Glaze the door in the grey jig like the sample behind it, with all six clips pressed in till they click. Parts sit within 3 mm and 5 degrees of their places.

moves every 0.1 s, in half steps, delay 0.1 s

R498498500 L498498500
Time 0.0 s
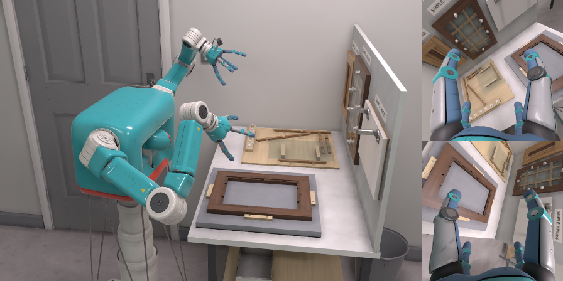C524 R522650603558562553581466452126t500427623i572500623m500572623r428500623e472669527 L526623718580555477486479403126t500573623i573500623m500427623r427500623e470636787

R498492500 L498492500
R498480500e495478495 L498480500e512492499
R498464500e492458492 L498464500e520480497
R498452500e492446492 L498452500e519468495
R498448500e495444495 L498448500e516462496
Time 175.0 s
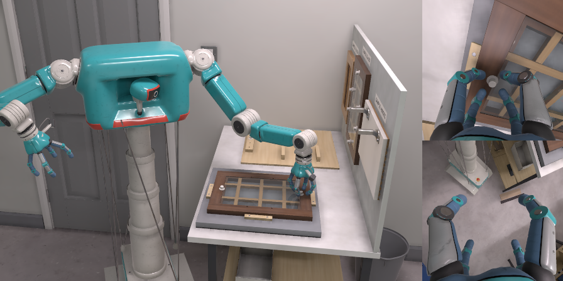C524 R373669591539590518526508404112t500437623i563500623m500562623r437500623e302638631 L589718631501600500445501416038t500525623i525500623m500474623r475500623e538670684

L487446565488502486500
L483460582483502481500
L480476589480502476500
L478486596481502472500
L479490602484502469500
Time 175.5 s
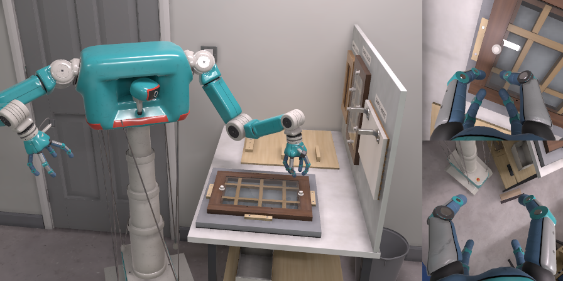C524 R373669591539590518527508404112t500437623i563500623m500562623r437500623e302638631 L586706648516598488444499417038t500525623i525500623m500474623r475500623e532683703

L480494606492502473500e447534614
L481496608498500482500e453520606
L480496606504500493500e464510589
L480496604510500500500e473502576
L482498605514500505500
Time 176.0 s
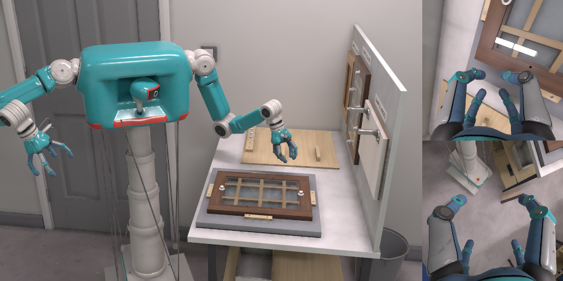C524 R373669591539590518526508404112t500437623i563500623m500562623r437500623e302638631 L581705679535592483444506417038t500525623i525500623m500474623r475500623e517691735

L483498607514500507500
L482498605514500509500
L482496605514500509500
L482496605514500507500e474480570
L483498607512500505500e473470583
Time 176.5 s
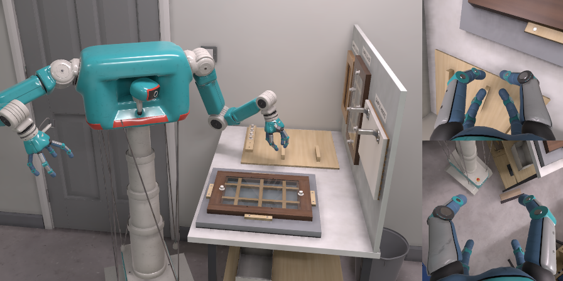C524 R373669591539590518526508404112t500437623i563500623m500562623r437500623e302638631 L577705705530595494443512419038t500525623i525500623m500474623r475500623e512689750

L481498608512502505500e475454603
L478496606510502508500e479434616
L471498602509500512500e479418616
L465498601508500515500e469416602
L460498598504500518500e454434573
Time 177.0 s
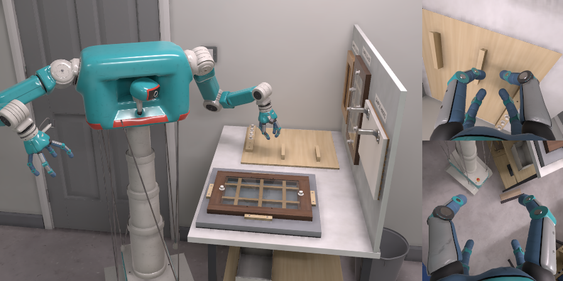C524 R373669592539590518526508404112t500437623i563500623m500562623r437500623e302638631 L570705737522598504441516421038t500525623i525500623m500474623r475500623e504670783

L457498597502500518500e444450550
L455504597498502519500e438466531
L455510597496502519500e435474522
L456520593494500518500e440476516
L460530584493500514500
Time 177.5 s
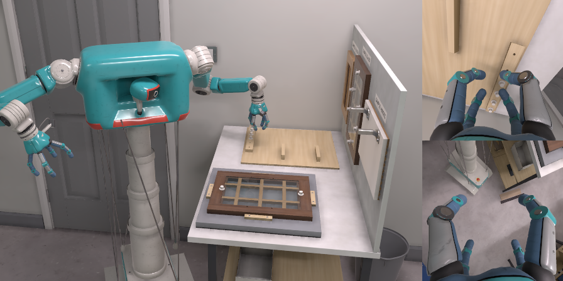C524 R373669592539590518526508404112t500437623i563500623m500562623r437500623e302637631 L559706761507600504439507421038t500525623i525500623m500474623r475500623e491661791

L471538560496502509500
L484542535e476514487
L495534512e487528479
L500518502500500500500e493526481
L500506500
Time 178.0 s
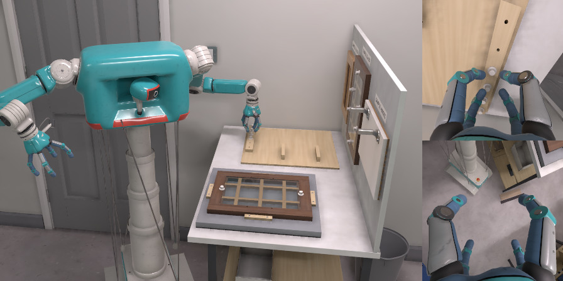C524 R373669592539590518526508404112t500437623i563500623m500562623r437500623e302638631 L552717775500600501438500422038t500525623i525500623m500474623r475500623e481663789

L500502500
hold
hold
hold
L500520500497500497500t500495500i496500500m500505500r504500500
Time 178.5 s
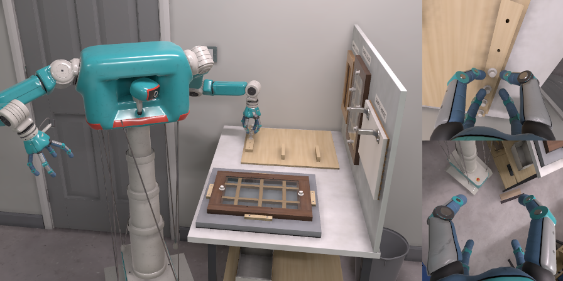C524 R373669592539590518526508404112t500437623i563500623m500562623r437500623e302637631 L552718775500600501438500422038t500525623i525500623m500474623r475500623e481663789

L498540500495500495500
L498540500t500495500i496500500m500505500r505500500
L500526500t500495500i496500500m500505500r505500500
L500514500t500495500i496500500m500505500r505500500
Lt500495500i496500500m500505500r505500500
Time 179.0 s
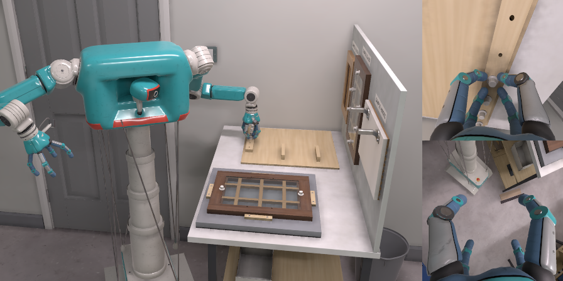C524 R373669592539590518526508404112t500437623i563500623m500562623r437500623e302638631 L552726775502600498438500422026t500519623i521500623m500480623r480500623e480666786

Lt500495500i495500500m500505500r505500500
Lt500495500i495500500m500505500r505500500
Lt500495500i495500500m500505500r505500500
Lt500495500i495500500m500506500r505500500
Lt500495500i495500500m500506500r505500500
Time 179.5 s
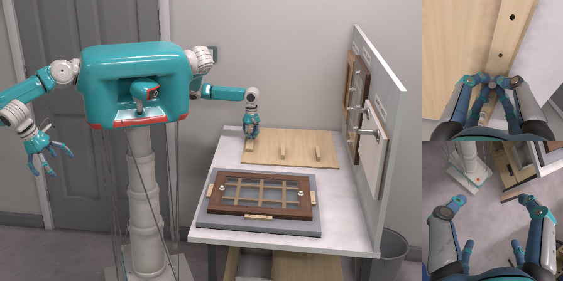C524 R373669592539590518526508404112t500437623i563500623m500562623r437500623e302638631 L552726775502600498438500422012t500511624i514500623m500486624r487500623e480666786

Lt500500499i495500500m500501499r506500500
Lt500496498i497500498m500506497r504500498
Lt500491495i489500494m500514492r511500493
Lt500486492i483500489m500520488r518500488
Lt500485492i480500488m500522487r520500487
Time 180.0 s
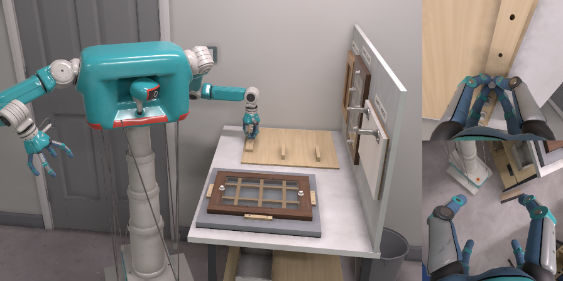C524 R373669592539590518526508404112t500437623i563500623m500562623r437500623e302638631 L552726775502600498438500422009t500510623i512500623m500487624r489500623e480666786

Lt500486492
L500500500498500500500i482500489m500522487
hold
hold
L502472500
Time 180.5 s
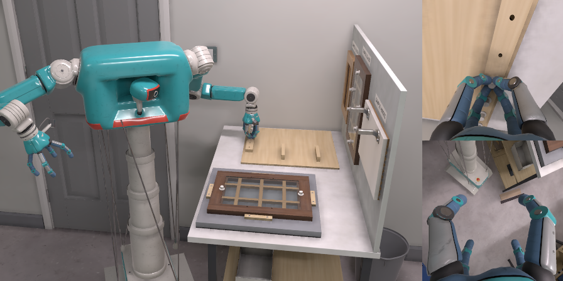C524 R373669592539590518526508404112t500437623i563500623m500562623r437500623e302638631 L552726775502600498438499422009t500509623i511500623m500488624r489500623e480666786

L503444495502500500500
L509424477503500497500
L518420455504502493500
L529434431505502488500
L535456415505502488500
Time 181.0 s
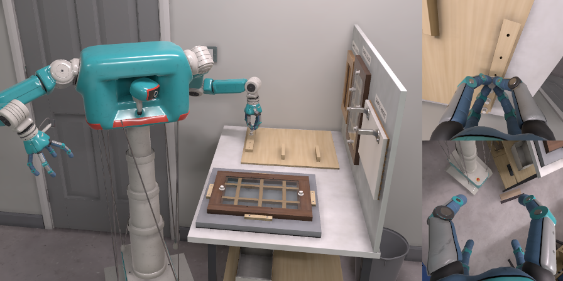C524 R373669592539590518526508404112t500437623i563500623m500562623r437500623e302637631 L556709766507600501437505422009t500509623i511500623m500488624r489500623e484664789

L539476406505502486500
L540488402503502487500
L540492402499502488500e570526473
L538496400498504490500e575510480
L531498398496504493500e578500483
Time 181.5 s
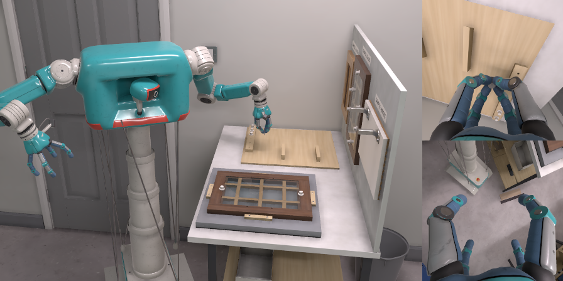C524 R373669591539590518526508404112t500437623i563500623m500562623r437500623e302637631 L567705739517598502436513424009t500509623i511500623m500488624r489500623e503670782

L524500395494504493500e580496481
L514500396493504496500e576498475
L504500396493504498500e575498470
L496498396491504498500e565508455
L492498397491502498500e552520444
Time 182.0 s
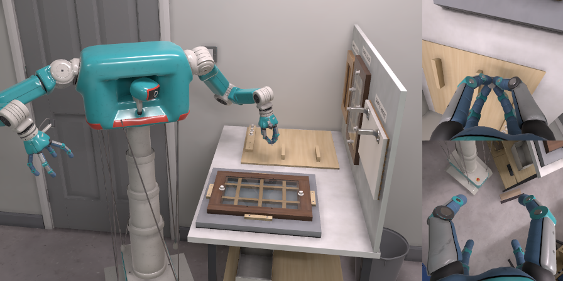C524 R373669592539590518526508404112t500437623i563500623m500562623r437500623e302638631 L570705710521598496434511425009t500509623i511500623m500488624r489500623e523670774

L489498396491504496500e556512443
L489500394491504496500e551510438
L489500396489504497500e538520429
L489498396489504497500
L489498396489504497500
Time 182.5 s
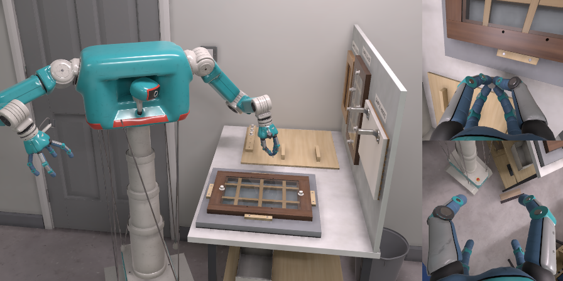C524 R373669592539590518526508404112t500437623i563500623m500562623r437500623e302638631 L566705681524596487432507427009t500509623i511500623m500488624r489500623e536676755

L489498396487506497500
L487500396487506497500i482499489m500523486r519499488
L487498396487504497500
L489498396492504502500i482499489r519499488e513508410
L491498393498506507500i482499489m500522486r519499488e517500401
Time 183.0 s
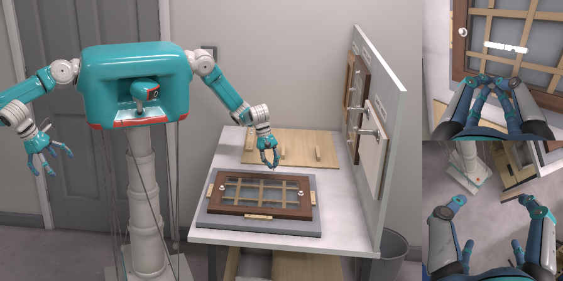C524 R373669591539590518526508404112t500437623i563500623m500562623r437500623e302637631 L563705652524594476429500430008t500509623i511500623m500488624r489500623e539681732

L491498393505504513500i482499489r519499488e516492387
L491498393512504518500i482499489r519499488
L491500395519504520500i482499489r519499488
L491504393524502521500i482499489r519499488
L492512397525502519500i482499489r519499488
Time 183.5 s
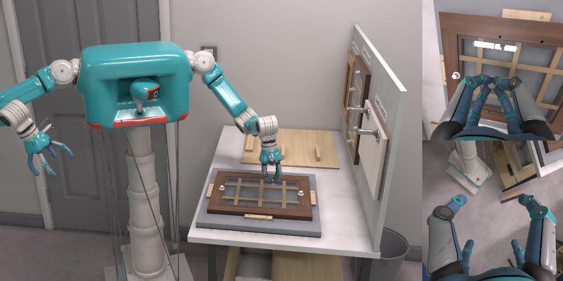C524 R373669591539590518526508404112t500437623i563500623m500562623r437500623e302638631 L560706622508599489427498432008t500509623i511500623m500488624r490500623e541674697

L493520409522502515500i482499489r519499488
L495528437513502509500i482499489r519499488
L496534466i482499489r519499489
L499526488500500500500i482499489r519499489
L500514498i482499489r519499489
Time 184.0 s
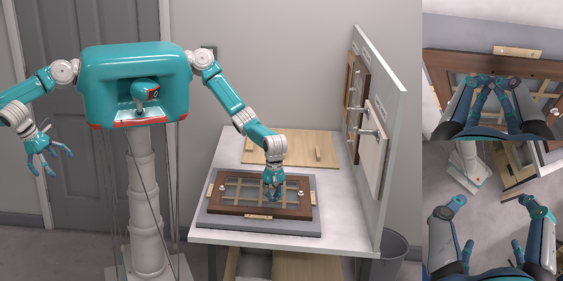C524 R373669591539590518526508404112t500437623i563500623m500562623r437500623e302638631 L558714607500600500426500433008t500509623i511500623m500488624r490500623e537665677

L500506500i482499489r519499489
L500502502i482499489r519499489
Li482499489r519499488
Li482499489r519499488
Li482499489r519499488
Li482499489r519499488
Li482499489r519499488
Li482499489r519499488
Li482499489r519499488
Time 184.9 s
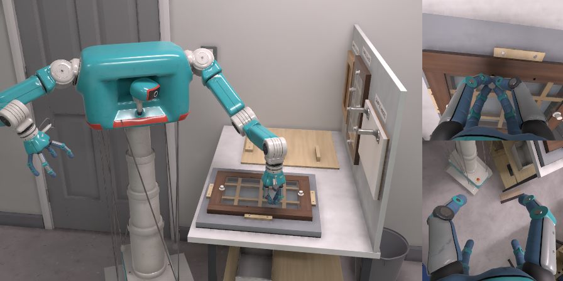C524 R373669591539590518526508404112t500437623i563500623m500562623r437500623e302638631 L558715607500600500426500433008t500510623i511500623m500488624r490500623e537666677

L498502500i482499489r519499488
L496504501501500498500i482499489r519499488
L496506501i482499489r519499488
L498506500i482499489r519499488
L500508502i482499489r519499488
L500508502i482498489r519498488
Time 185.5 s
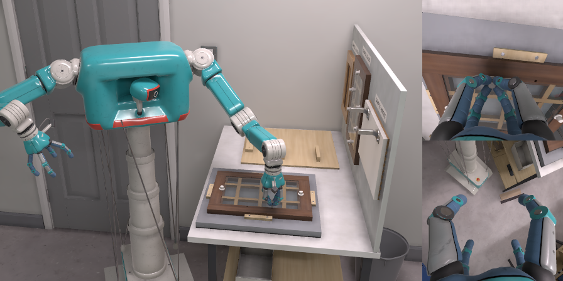C524 R373669591539590518526508404112t500437623i563500623m500562623r437500623e302638631 L558717607501600501426501433008t500510623i511500623m500488623r490500623e536666677

L499508502i482498489m500522487r519498488
L499508502i482498489r519498488
L500510502i482498489r519498488
L500510502i482498489r519498488
L500508502i482498489r519498488
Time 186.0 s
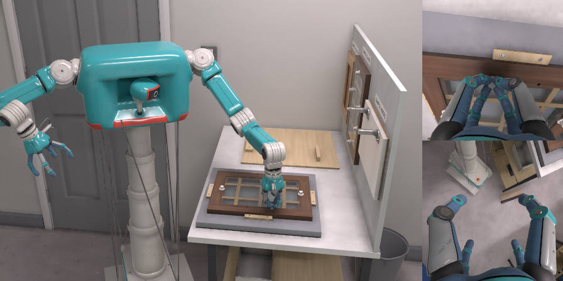C524 R373669591539590518526508404112t500437623i563500623m500562623r437500623e302638631 L558720607501600500426501433008t500510623i511500623m500488623r490500623e535666677

L500514502i482498489r519498488
L500518502i482498489r519498488
L500524502i482498489r519498488
L500526502
L500532502
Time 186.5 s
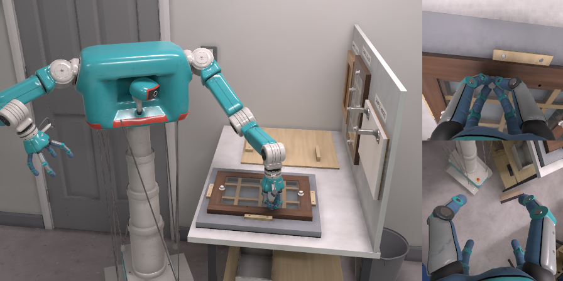C524 R372669592539590518526508404112t500437623i563500623m500562623r437500623e302637631 L558720607502600500426501433008t500510623i511500622m500488623r490500623e535666676

L500536502500500502500
L502502500
hold
hold
hold
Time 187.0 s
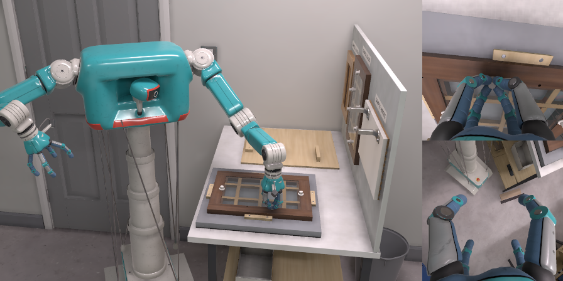C524 R373669591539590518526508404112t500437623i563500623m500562623r437500623e302638631 L558720607501600501426501433008t500510623i511500622m500488623r489500623e535666676

hold
hold
L500498502
L500496502
hold
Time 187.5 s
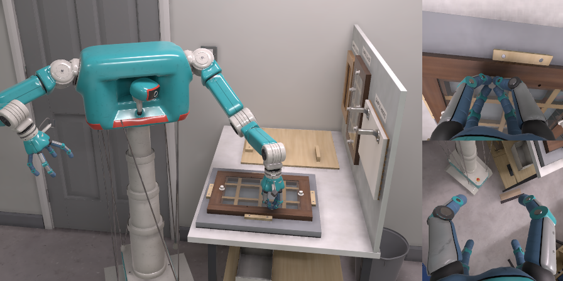C524 R373669591539590518526508404112t500437623i563500623m500562623r437500623e302638631 L558720607501600501426501433008t500510623i511500622m500488623r489500623e535667677

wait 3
Lt500493496i490500495m500511494r510500495
Lt500499500i499500500m500501500r501500500
Lt500502500i501500500m500499500r499500500
Lt500503500i503500500m500497500r497500500
Lt500504499i503500499m500497499r497500499
Lt500509499i508500499m500492499r492500499
Lt500513500i512500500m500488500r487500500
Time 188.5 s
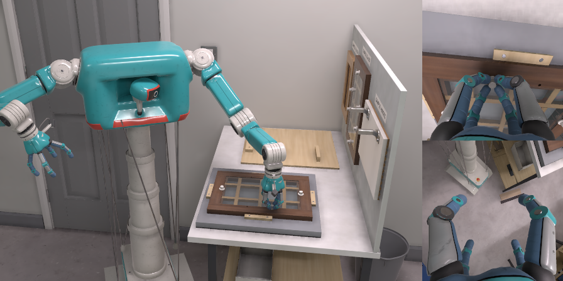C524 R373669591539590518526508404112t500437623i563500623m500562623r437500623e302638631 L558720607501600500426501433018t500515623i515500622m500484623r485500623e535667677

Lm500490500r489500500
Lt500506500i507500501
hold
hold
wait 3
L499484502
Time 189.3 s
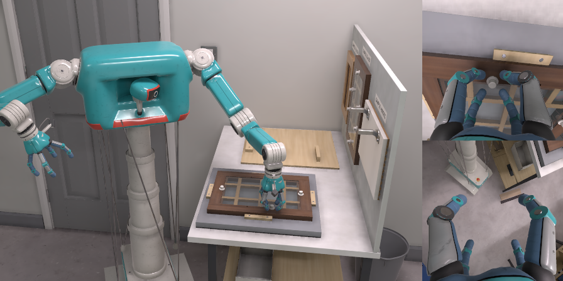C524 R373669591539590518526508404112t500437623i563500623m500562623r437500623e302638631 L558720607501600500426501433038t500525623i525500623m500474623r474500623e535667677

L499458504500502500500
L503440522495508497500
L505438554490516494500
L507452579485522489500
L506470587482524486500
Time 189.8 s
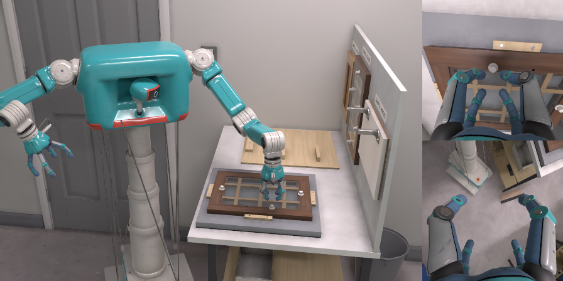C524 R373669591539590518526508404112t500437623i563500623m500562623r437500623e302638631 L559708615504600495420501439038t500525623i525500623m500474623r474500623e540672690

L505484587484526483500
L506490585485526481500
L506494587487528480500e516510619
L505496591493528479500
L506496593500530482500
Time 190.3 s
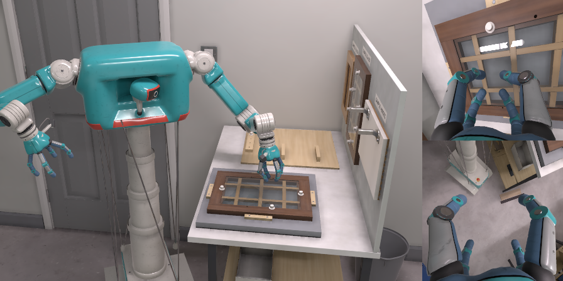C524 R373669591539590518527508404112t500437623i563500623m500562623r437500623e302638631 L561705635517596479410507458038t500525623i525500623m500474623r474500623e544677716

L508496595504530483500
L510496594509530486500
L510498594516532490500
L510498592519532495500
L509498590520530497500
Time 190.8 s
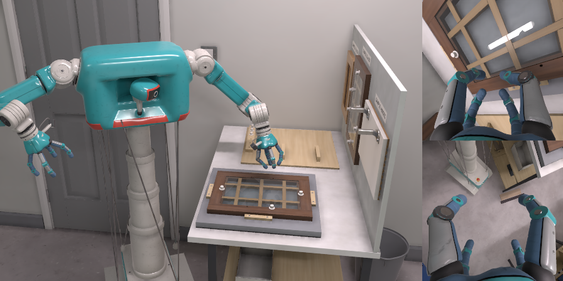C524 R373669591539590518527508404112t500437623i563500623m500562623r437500623e302638631 L564705661526594478404523486038t500525623i525500623m500474623r474500623e547671744

L510498592520530499500e508444576
L510496592520530499500
L510496594520530499500
L509498597519532502500
L509498599517532502500
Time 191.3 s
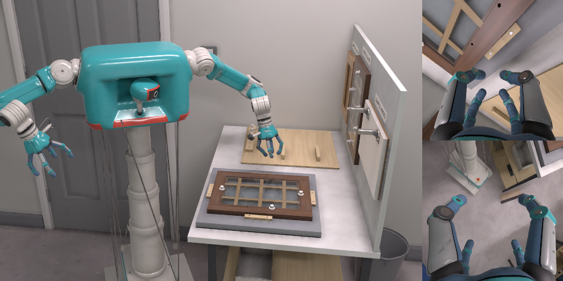C524 R373669591539590518526508404112t500437623i563500623m500562623r437500623e302638631 L567705689523597489406525522038t500525623i525500623m500474623r474500623e547653769

L510498602517532502500
L510496602517532502500
L509496605517532502500
L503498606516532500500e437468562
L497498606515530503500e415500557
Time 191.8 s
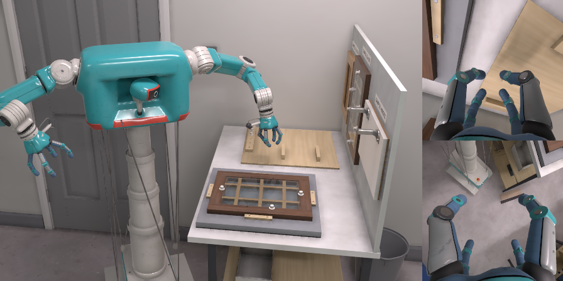C524 R373669591539590518527508404112t500437623i563500623m500562623r437500623e302638631 L570705714520598497415519550038t500525623i525500623m500474623r474500623e539639785

L488496606515530505500e403514552
L483498607514530505500e399514543
L476498605512532507500e400508536
L471496604511532512500e402508528
L471498602510532514500e404508521
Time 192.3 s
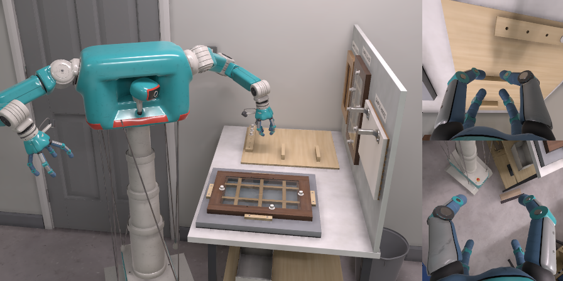C524 R373669592539590518527508404112t500437623i563500623m500562623r437500623e302638631 L566705746517598505435508575038t500525623i525500623m500474623r474500623e508640800

L469500602506532515500e407516508
L469502604502530516500e413524498
L471508602498530517500e426524493
L474518597495530515500e441528487
L476530588493526512500e454540480
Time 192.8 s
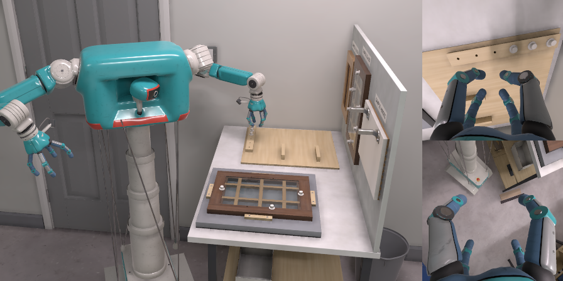C524 R373669592539590518526508404112t500437623i563500623m500562623r437500623e302637631 L558706775505600504458499591038t500525623i525500623m500474623r474500623e487646799

L481540568494520510500e469550474
L487544540497514505500e483548473
L496538517500508502500e492540475
L499522506e497530480
L500510502e499522486
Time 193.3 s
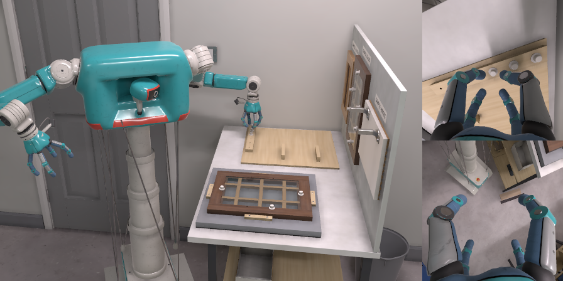C524 R373669592539590518526508404112t500437623i563500623m500562623r437500623e302637631 L554717787500600500471500596038t500525623i525500623m500474623r474500623e482657793

Le497518488
hold
hold
hold
hold
L500518500497502497500t500495500i495500500m500505500r504500500e494524483
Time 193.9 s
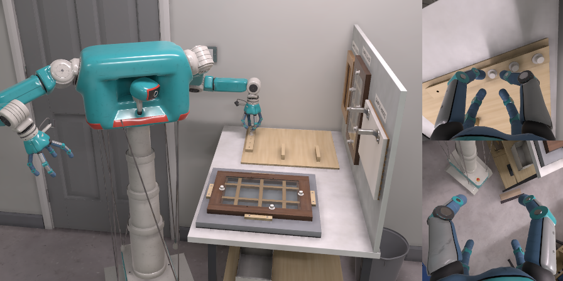C524 R373669592539590518526508404112t500437623i563500623m500562623r437500623e302637631 L554718788500600500471500596038t500525623i525500623m500474623r474500623e482659792

L500536500497502495500e491540469
L500538498497500497500i495500500m500505500e494532475
L500528500t500495500i495500500m500505500r504500500e501516485
L500514500t500496500i495500500m500505500r504500500
Lt500496500i495500500m500505500r504500500
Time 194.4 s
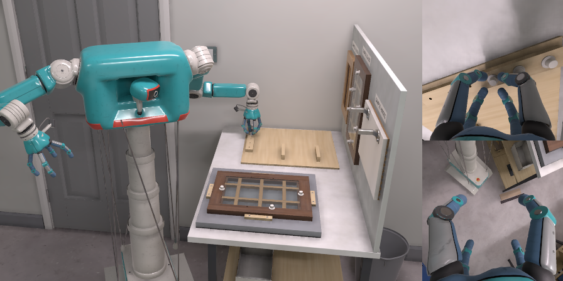C524 R373669592539590518526508404112t500437623i563500623m500562623r437500623e302637631 L554726787502600498472502596026t500519623i520500623m500480623r479500623e481666787

Lt500495500i495500500m500505500r504500500
L500498500i495500500m500505500r504500500
Lt500495500i495500500m500505500r504500500
Lt500495500i494500500m500506500r504500500
Lt500495500i494500500m500506500r504500500
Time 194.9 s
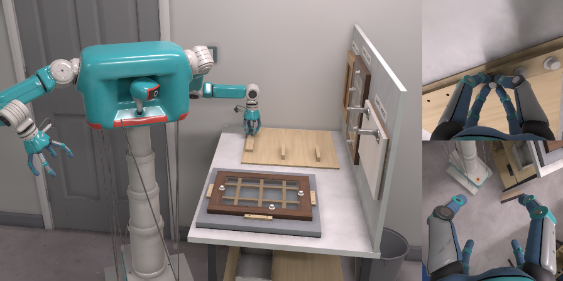C524 R373669592539590518526508404112t500437623i563500623m500562623r437500623e302637631 L554726787502600498472502596013t500513623i513500624m500487624r484500623e481666787

Lt500501500i496500499m500501499r504500500
Lt500501499i499500499r505500500
Lt500496498i494500497m500507497r503500499
Lt500490496i486500493m500514493r510500494
Lt500488495i482500491m500518491r513500492
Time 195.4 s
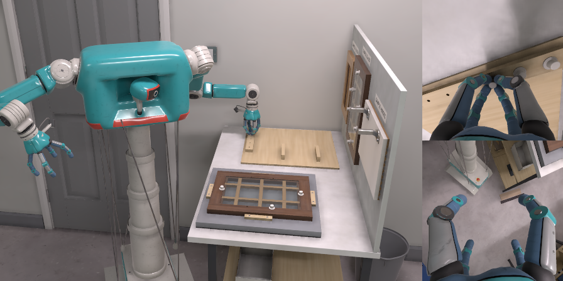C524 R373669592539590518526508404112t500437623i563500623m500562623r437500623e302637631 L554726787502600499472502596011t500512623i511500624m500488624r487500624e481666787

Lr514500492
Lr513500493
hold
L502494500t500489494i484500491
L502470500
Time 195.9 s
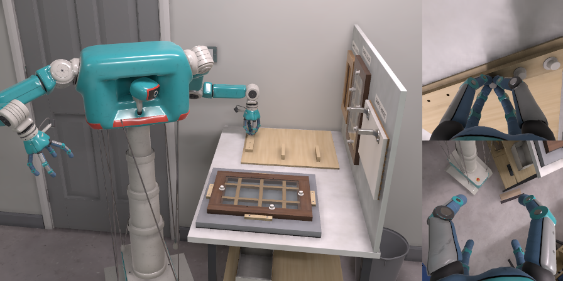C524 R373669592539590518526508404112t500437623i563500623m500562623r437500623e302637631 L554726787502600498472502596009t500511623i510500624m500489624r488500623e481666787

L503444495
L507424478503498497500t500488493i482500489m500519489r514500492
L510418456506496492500t500489494i484500491m500517491r512500493
L516434430510494489500e512510497
L524456412509494487500e525526486
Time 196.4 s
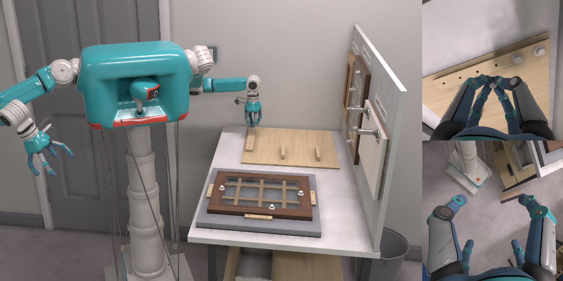C524 R373669592539590518526508404112t500437623i563500623m500562623r437500623e302637631 L556709781506600502470500595009t500511623i510500624m500489624r488500623e482663789

L528476401505494486500m499517491e535536475
L529486398501494487500m499517491e542540469
L529494396500494490500m499517491r512500494e550538467
L529498396496496493500e562518483
L527500397495496495500e572496499
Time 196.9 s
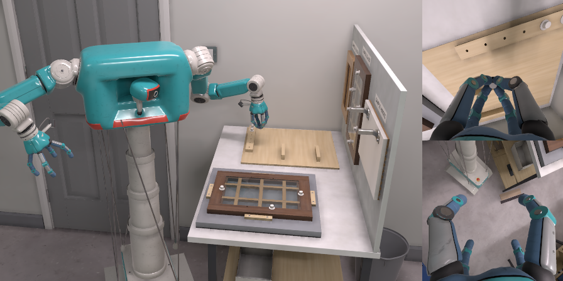C524 R373669592539590518526508404112t500437623i563500623m500562623r437500623e302637631 L563705753516599505464501593009t500511623i510500624m500489624r488500623e495671782

L525500397493496498500e583486503
L518498395492494500500m499517490e588482497
L510500395492494500500e590480491
L501500395492496500500m499517490e591478484
L495498394492496502500i483500490m499518489r513500493e590480474
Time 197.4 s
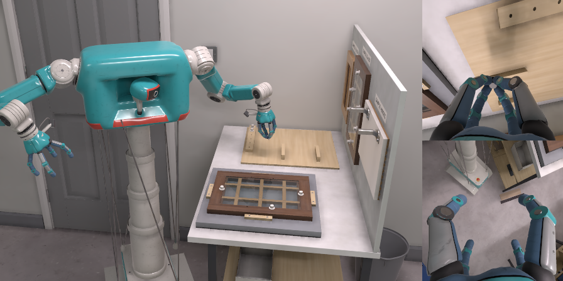C524 R373669591539590518526508404112t500437623i563500623m500562623r437500623e302638631 L568705724517599500461507592008t500511623i510500624m500489624r487500623e519667781

L489498396492494502500t500487493i482500489m499520488r515500492e586482463
L483500397492494500500t500488493i484500490m498518489r513500493e570500448
L475500397492494500500t500489494i485500491m498517490r512500494e562508442
L471498398490496500500m498517490e552518432
L469498398489496498500t499488494i484500491m498518490e545516430
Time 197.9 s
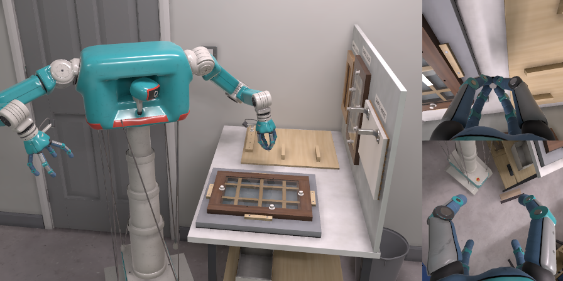C524 R373669591539590518526508404112t500437623i563500623m500562623r437500623e302638631 L563705695516598494456513589008t500511623i510500624m500489624r487500623e538667766

L469498398487494499500t499489494i485500491m498517490e539516425
L469498398487494499500m498517490e528524419
L468498401487494499500t499489494m498517490
L467498399485494499500t499489494m498517490
L467498399486496501500t499489494m498517490
